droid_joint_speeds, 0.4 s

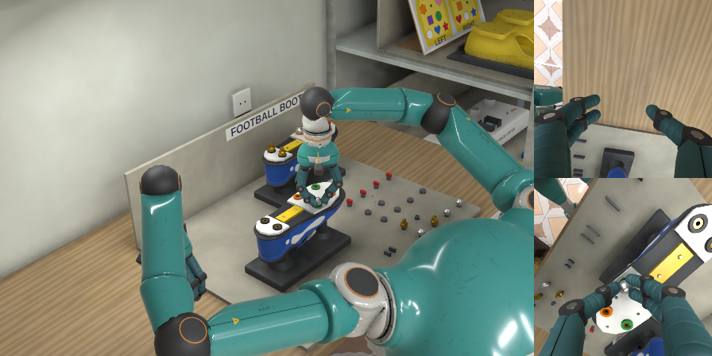R joints 138 35 -69 83 -72 104 -158, 469 48 175, 0 -1 -100, 50 87 -1, 8, tips 0 -12 145, 12 12 146, -12 15 146. L joints 142 122 -83 114 -68 112 49, 349 458 177, 0 -1 -100, 91 41 0, 62, tips 0 40 145, 12 -39 146, -12 -39 147. Torso joints 332. Base. Camera -741 850 1076, 76 -42 -50, -51 -86 -5

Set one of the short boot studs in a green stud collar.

[-0.01, 0.00, 0.00, 0.01, -0.01, -0.01, 0.00, 1.00, 0.000, 0.000, 0.000, 0.000, 0.000, 0.000, 0.000, 0.000, 0.000, 0.00, 0.00, 0.00, 0.00, 0.00, 0.00, 0.00, 0.50, 0.000, 0.000, 0.000, 0.000, 0.000, 0.000, 0.000, 0.000, 0.000, 0.000, 0.000, 0.000, 0.000]
